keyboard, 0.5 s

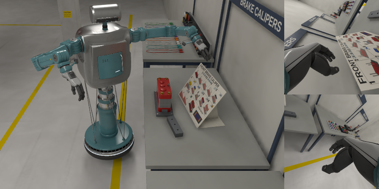R -341 756 1197, 0 100 0, 65 0 -76, 59, tips 15 10 125, 24 84 125, 6 84 125. L 455 742 1674, 50 85 -13, -18 26 95, 30, tips 15 -24 124, 23 -69 125, 7 -69 125. Base. Camera 1074, 1 53 85, 100 -1 0

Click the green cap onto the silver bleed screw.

R> x1 B 50 93 0.0
